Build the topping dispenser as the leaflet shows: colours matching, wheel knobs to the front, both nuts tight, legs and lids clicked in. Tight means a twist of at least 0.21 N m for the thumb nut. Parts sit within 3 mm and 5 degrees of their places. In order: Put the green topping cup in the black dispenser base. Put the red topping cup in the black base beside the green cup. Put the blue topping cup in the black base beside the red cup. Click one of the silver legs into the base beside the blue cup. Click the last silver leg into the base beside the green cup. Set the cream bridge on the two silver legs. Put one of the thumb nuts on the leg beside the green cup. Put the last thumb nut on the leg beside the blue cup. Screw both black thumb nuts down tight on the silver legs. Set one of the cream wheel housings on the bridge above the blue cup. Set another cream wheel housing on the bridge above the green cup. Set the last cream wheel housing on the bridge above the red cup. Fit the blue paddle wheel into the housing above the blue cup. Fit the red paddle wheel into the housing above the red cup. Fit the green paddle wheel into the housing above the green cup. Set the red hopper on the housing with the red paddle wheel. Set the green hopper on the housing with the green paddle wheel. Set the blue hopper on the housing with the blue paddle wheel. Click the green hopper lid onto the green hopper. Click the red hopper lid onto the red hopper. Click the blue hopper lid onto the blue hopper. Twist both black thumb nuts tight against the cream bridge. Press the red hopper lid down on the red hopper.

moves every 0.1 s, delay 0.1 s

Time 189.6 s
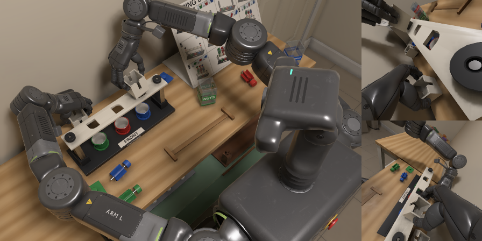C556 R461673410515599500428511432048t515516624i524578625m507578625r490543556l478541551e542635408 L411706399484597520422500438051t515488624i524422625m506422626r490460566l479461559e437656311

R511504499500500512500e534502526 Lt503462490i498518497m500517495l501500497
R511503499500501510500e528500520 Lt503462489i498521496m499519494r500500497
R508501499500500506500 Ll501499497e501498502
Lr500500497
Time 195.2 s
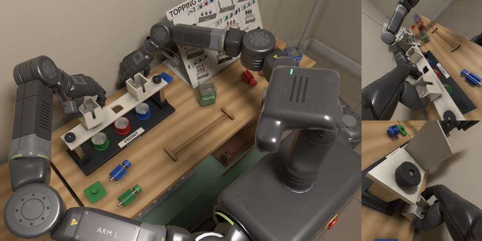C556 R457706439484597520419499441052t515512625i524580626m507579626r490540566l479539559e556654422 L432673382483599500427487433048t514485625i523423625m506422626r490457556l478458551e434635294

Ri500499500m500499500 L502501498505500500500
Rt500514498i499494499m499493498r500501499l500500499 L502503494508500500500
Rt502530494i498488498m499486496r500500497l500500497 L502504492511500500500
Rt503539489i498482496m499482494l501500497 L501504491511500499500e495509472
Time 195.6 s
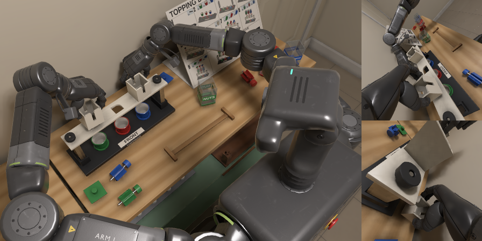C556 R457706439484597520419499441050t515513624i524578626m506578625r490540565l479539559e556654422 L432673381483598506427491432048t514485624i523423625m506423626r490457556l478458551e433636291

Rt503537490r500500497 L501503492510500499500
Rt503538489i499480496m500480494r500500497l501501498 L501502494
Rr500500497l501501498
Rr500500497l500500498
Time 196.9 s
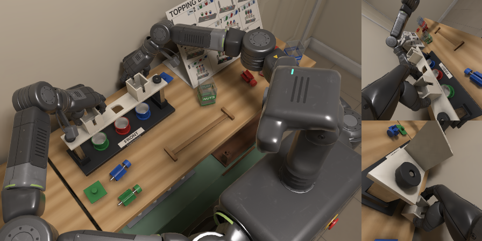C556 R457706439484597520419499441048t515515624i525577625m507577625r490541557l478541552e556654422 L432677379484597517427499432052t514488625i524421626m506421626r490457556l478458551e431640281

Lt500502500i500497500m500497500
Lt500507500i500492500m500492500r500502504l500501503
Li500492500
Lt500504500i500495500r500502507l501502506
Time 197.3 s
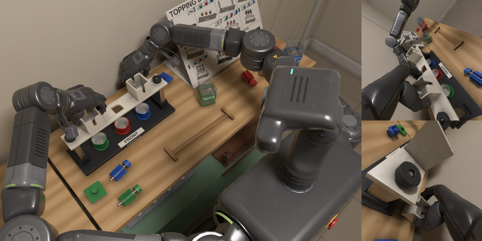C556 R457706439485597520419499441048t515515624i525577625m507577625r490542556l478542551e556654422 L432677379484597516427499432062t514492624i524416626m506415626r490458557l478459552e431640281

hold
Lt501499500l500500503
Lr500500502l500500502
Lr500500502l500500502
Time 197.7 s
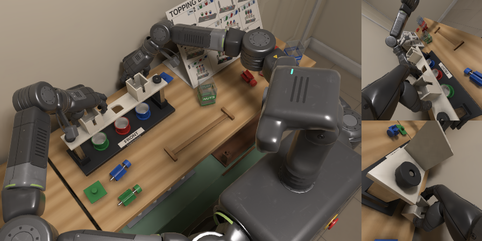C556 R457706439485597520419499441048t515515624i525577625m507577625r490542556l478542551e556654422 L432677379484597516427499432066t515494624i524413626m506412626r490459563l478460557e431640281

hold
L502494500r500500502
L502485500l500500501
Rt505538489r500501499l500500499 L502477499501499500500
L503475499500496500500
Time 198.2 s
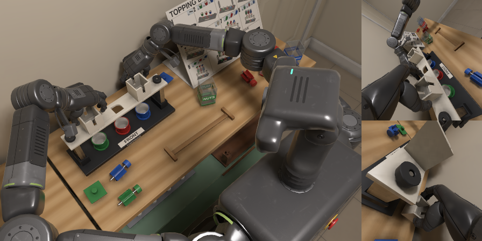C556 R457706439485597520419499441048t515515624i525577625m507577625r490542556l478542551e556654422 L432673379484597517427500432066t515494624i524413626m506412626r490459566l479461559e432639282

L504479498500491500500
L506484497500486501500
L507489496500481501500e503487488
L509490495500479501500
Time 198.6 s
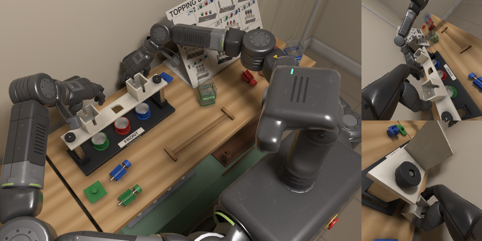C556 R457706439484597520419499441048t517514624i525577625m507577625r490543556l478542551e556654422 L433667378481597514439499421066t515494624i524413626m506412626r490459566l478461560e432635279

R501493499e498494499 L511490494500478500500
R502484500 L512490493501478500500
R501472499 L513492492501478500500
R501461497 L513493491500479500500
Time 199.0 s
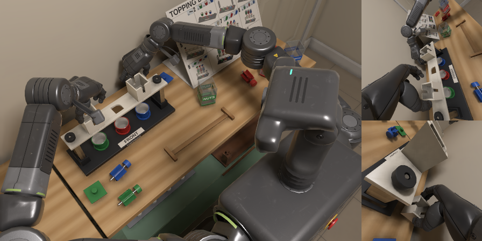C556 R457701439484597520419499441048t517514624i525577625m507577625r490543556l478542551e556651422 L437664375477597508464500407066t515494624i524413626m506412626r490459566l478461560e434630273

R500452493 L514495491500478500500
R499443488500499500500t502538489e496471493 L515497491500478501500
R498440482500498500500e494469491 L516499490500478501500
R497439476500497500500e493466488 L516501490500478500500
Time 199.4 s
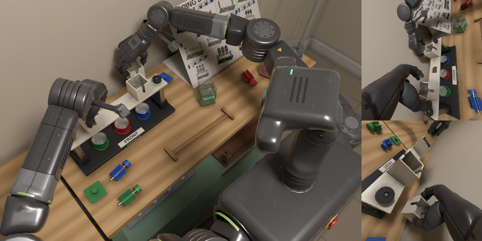C556 R457685436484597520420499441048t516514624i525577625m507577625r490543556l478542551e556644421 L441663372475597503488500401066t515494624i524413626m506412626r490459566l478461560e435627271

R496444470 L515504490500478500500
R494446466500498500500 L515507490500478500500
R494450462500497500500 L515510490500478500500e505488507
R493454458 L514514491499478500500e505487510
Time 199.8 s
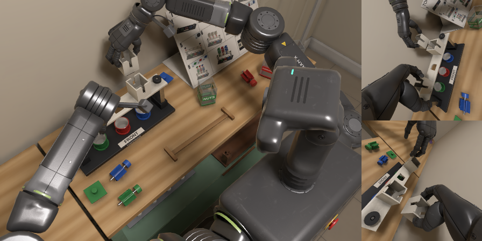C556 R454664425484597520421500438048t516514624i525577625m507577625r490543556l478542550e553632416 L446665368475597496517500401066t515494624i524413626m506412626r490459566l478461560e437623271

R493460452499497500500 L514517491499478500500
R492470446499497500500 L513522491500478501500
R491489446499496500500e493488487 L512526492500478501500
R491514451500496501500 L511531493500478500500
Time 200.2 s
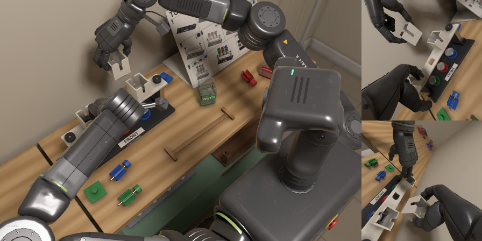C556 R450650404483597518424499435048t516514624i525577625m507577625r490543556l478542550e549622409 L451674363477597488547500412066t515494624i524413626m506412626r490459566l478461560e438619277

R494534463500496500500 L510536495500478500500
R498545478 L509542496499478500500
R500541491 L507545497499480500500e500508534
R501533498e502513508 L505546497500484500500e499513530
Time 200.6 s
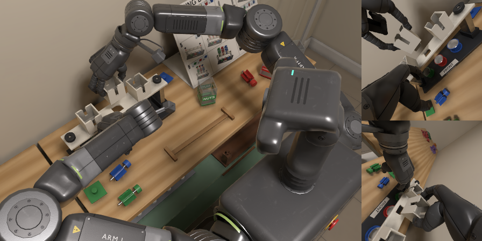C556 R448663394483597518427500432048t516514624i525577625m507577625r490543556l478542550e549625410 L454687362481597482568499426066t515494624i524413626m506412626r490459566l478461560e438620285

R502520499e501507504 L503541497500489501500e499513525
L502533498
L502521499500498500500
L502509500
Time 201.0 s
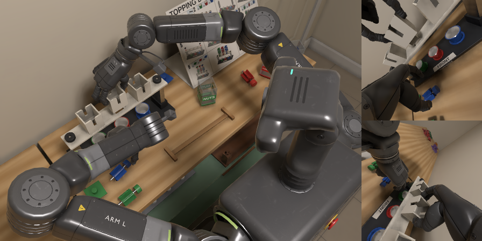C556 R448670393482597518427499432048t516514624i525577625m507577625r490543556l478542550e549628412 L455702361483596480577500436066t515494624i524413626m506412626r490459566l478461560e438624295

R501499500
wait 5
L501499500
L500499500
hold
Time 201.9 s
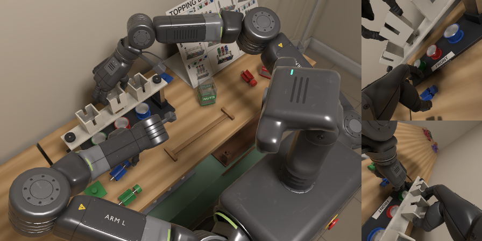C556 R448670393482597518427499432048t516514624i525577625m507577625r490543556l478542550e549629412 L455703361484597480577499436066t515494624i524413626m506412626r490459566l478461560e437626296

hold
hold
hold
Rt501538489m499481495 Lt500502500i499497500m500506498
Lt500508500i497491500m499522490
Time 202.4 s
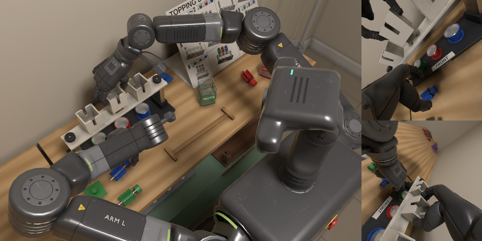C556 R448670393482597518427499432048t516514624i525577625m507577625r490543556l478542550e549629412 L455703361484597480577499436066t515494624i524413626m506412626r490459566l478461560e437626296

Lt500514500i494485499m499537472
Lt500516499i493485498m500536460
Lt500511498i494491498m502522461
hold
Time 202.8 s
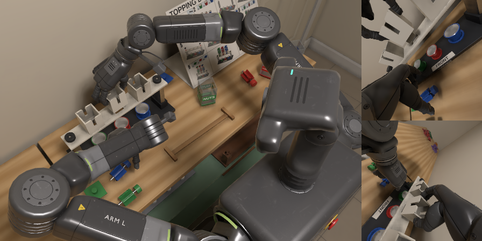C556 R448670393482597518427499432048t514515624i525577625m507578626r490543556l478542550e549629412 L455703361484597480577499436070t515510624i516395624m506455585r490459566l478461560e437626296

Rt505538489m499480494 Lm500501490
Lm500500496
hold
hold
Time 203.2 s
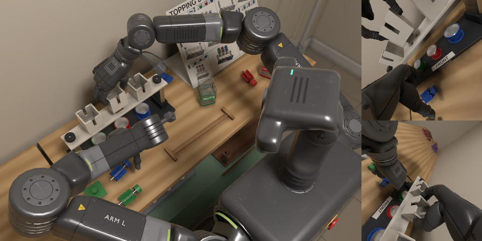C556 R448670393482597518427499432048t515515624i525577625m507577626r490543556l478542550e549629412 L455703361484597480577499436072t515512623i515394624m506456575r490459566l478461560e437626296

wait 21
Rt505538489i497480496
hold
hold
hold
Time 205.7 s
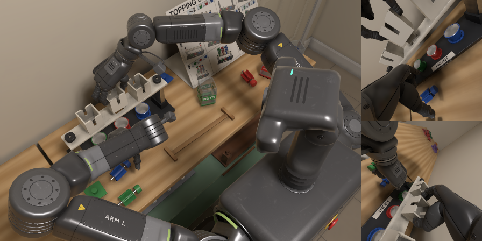C556 R448670393482597518427499432048t517514624i524577625m507577626r490543556l478542550e549629412 L455703361484597480577499436071t515512623i515395624m506456574r490459566l478461560e437626296

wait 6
Rt502538489
hold
hold
hold
hold
Lt500498501
R500499500500500498500t501538489 Lt500488502i500505502
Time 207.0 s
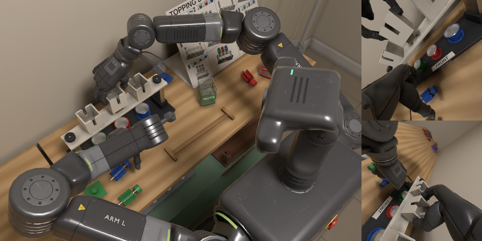C556 R448670393482597518427499432048t517514624i524577625m507577626r490543556l478542550e549629412 L455703361484597480577499436071t515512623i515395624m506456574r490459566l478461560e437626296

R499500500500500495500 Lt500483502i500511502
R497500500500500492500 Li500511501
R496501499500499491500 Lt500491499i500512500
R496500499500499491500 Lt500491499i500510499
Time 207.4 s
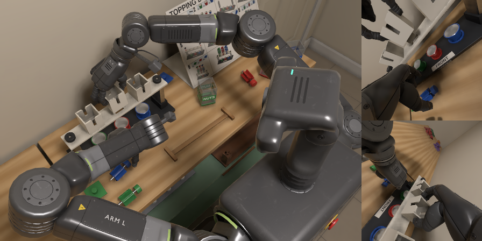C556 R447671394491598518427506432048t515514624i523577626m507577626r490543556l478542550e544629408 L455703361484597480577499436048t515495625i515408625m506456574r490459566l478461560e437626296

R497501499500500493500 Lt500488500i500512500
R499501500e489507492 Lt500488500i500513500e500499500
R501502500e495508499 Lt500496500i500511500
R501501501500500500500 Lt500498500i500505500
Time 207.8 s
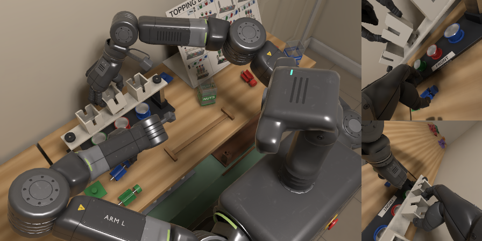C556 R446672393497598518428510432048t515514624i523577626m507577626r490543556l478542550e539631404 L455703361484597480577499436028t515483624i515423625m506456574r490459566l478461560e438625296

R499500501 Lt500499500i500503500
R497499500 Lt500498500
R498499499 Lt500497500i500505500
R500500499501500502500 Lt501486497i502515497m500500498r500500498l501500498
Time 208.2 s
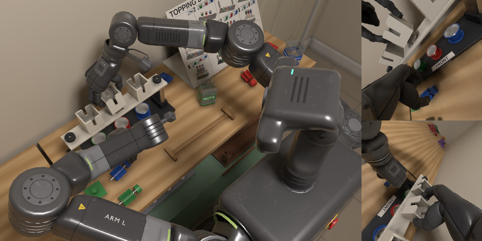C556 R445672394498598517428510432048t515514624i524577626m507577626r490543556l478542550e538632403 L455703361484597480577499436026t515482624i515426625m506456574r490459566l478461560e437626296

R503501500501500505500 Lt500496500i500503500m500500501r500501500l501500500
R507503500500500508500 Lt500502500i500496500m500500501
R510504500500500511500 Lr500500501
R511505499500500511500
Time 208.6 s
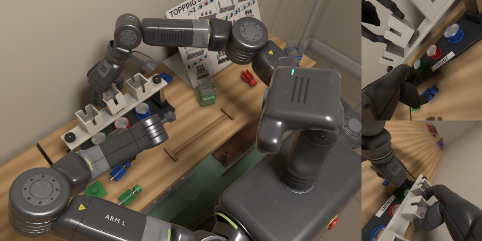C556 R446673394491598518427506432048t515514624i524577626m507577626r490543556l478542550e541632407 L455703361484597480577499436020t515478624i516429625m506456574r490460566l479461559e438626296

R510504499500500510500 L502500500
R507502499500500506500 L503506500500498501500
L504513500500497501500
L503517500
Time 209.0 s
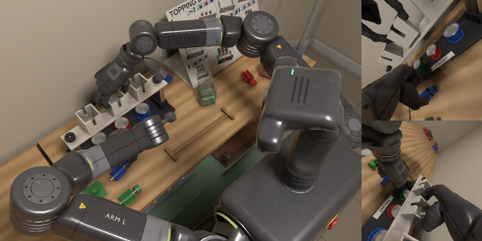C556 R448675393481596519427499432048t515514624i524577626m507577626r490543556l478542550e550633414 L455705361484597480578500437024t515481624i516426625m506456574r490460566l479461559e437626297

L502517500
L501516500
L502515500t500497500i500501500
L501514500t500495500i500503500
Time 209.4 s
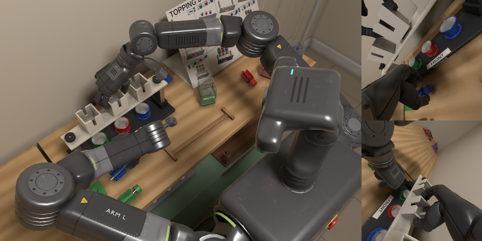C556 R448675393481596519427498432048t515514624i524577626m507577626r490543556l478542550e550633414 L455712361484597479578500438024t515481624i516426625m506456574r490460566l479461559e437630300

L502513500
L501508500t500496500i500503500
Lt499497500i499503500
Lt499497500i499503500
